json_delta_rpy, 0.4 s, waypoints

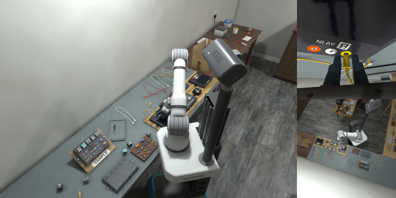R 105 -390 64, 61 -19 -77, 31 95 1, 18. Base. Camera 314 731 1279, -9 -73 -68, -99 16 -4

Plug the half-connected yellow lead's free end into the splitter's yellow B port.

{"arm": {"position": {"x": -24.9, "y": 3.6, "z": 42.6}, "rotation": {"roll": -2.0, "pitch": 2.9, "yaw": 1.9}}, "base": {"forward": -0.3, "left": 0.0, "turn_left": 0.0}}
